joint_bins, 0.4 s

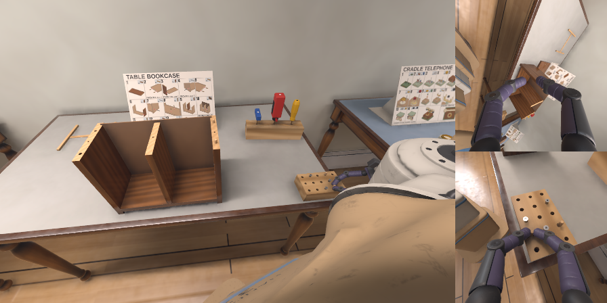R joints 83 121 -137 80 -10 58 125, 117 -585 61, 62 44 -64, 58 -81 0, 3, tips 0 -9 146, 0 11 146. L joints 99 74 -54 120 -84 16 -44, 406 327 359, 52 -42 -74, 82 0 57, 16, tips 0 16 146, 0 -16 146. Torso joints 494. Base. Head -40 44. Camera 81 -54 587, 55 -46 -70, -64 -77 0

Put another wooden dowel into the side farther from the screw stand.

108 135 152 140 123 129 131 0 128 128 128 128 128 128 128 128 128 128 128 128 128 33 128 128 128 128 128 128 128 128 128 128 128 128
